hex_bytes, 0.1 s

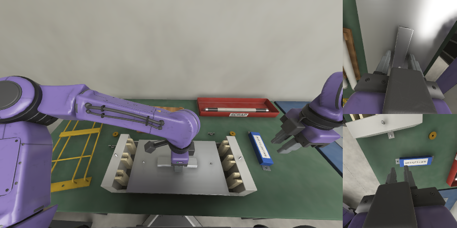R 354 340 188, 0 100 0, 2 0 100, 24. L 24 432 176, 0 100 0, -2 0 -100, 50. Base. Head 0 46. Camera 489, 0 72 70, 100 0 0

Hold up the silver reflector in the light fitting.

800800800800800800BFA80080080080080080078D800800800800800
